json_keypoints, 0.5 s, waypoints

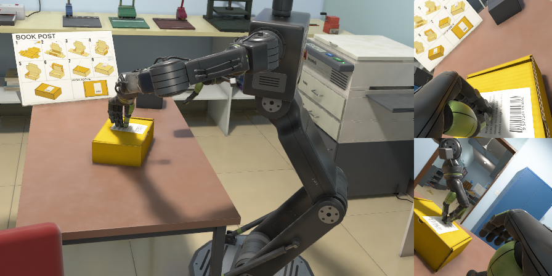R 356 -18 153, 52 38 -76, 61 45 65, 55, tips 15 12 124, 21 82 126, 4 82 125, -13 82 121, -28 84 109. L 489 165 89, 4 -5 -100, -60 80 -6, 0, tips 14 -43 123, 21 -51 126, 4 -49 125, -12 -51 122, -27 -52 110. Base. Camera -146 1644 762, 21 -89 -40, -96 -26 8
{"right": {"points": [293.3, -63.4, 244.9, 333.2, -34.8, 129.1, 379.1, -1.0, 177.4], "thumb": [14.6, 12.0, 124.2], "index": [21.1, 81.7, 125.6], "middle": [4.2, 81.7, 125.4], "ring": [-12.7, 82.2, 121.4], "little": [-27.6, 84.5, 109.3]}, "left": {"points": [483.4, 171.2, 208.6, 482.8, 173.4, 88.2, 494.7, 157.4, 89.5], "thumb": [14.4, -43.4, 123.2], "index": [20.9, -51.3, 125.8], "middle": [3.6, -48.7, 124.5], "ring": [-12.4, -50.6, 121.9], "little": [-27.5, -52.4, 109.5]}, "base": [0.0, 0.0, 0.000]}

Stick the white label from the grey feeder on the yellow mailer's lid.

{"right": {"points": [293.6, -63.4, 244.4, 333.4, -34.7, 128.7, 379.3, -1.0, 176.9], "thumb": [14.7, 11.7, 124.2], "index": [21.0, 82.0, 125.6], "middle": [4.2, 82.1, 125.4], "ring": [-12.6, 82.4, 121.4], "little": [-27.5, 84.1, 109.3]}, "left": {"points": [448.5, 164.8, 205.5, 447.2, 167.1, 85.1, 459.1, 151.1, 86.3], "thumb": [16.5, -51.2, 120.3], "index": [20.7, -44.5, 123.0], "middle": [4.2, -47.8, 123.7], "ring": [-12.4, -50.7, 121.9], "little": [-27.6, -52.4, 109.5]}, "base": [-0.1, 0.0, 0.000]}
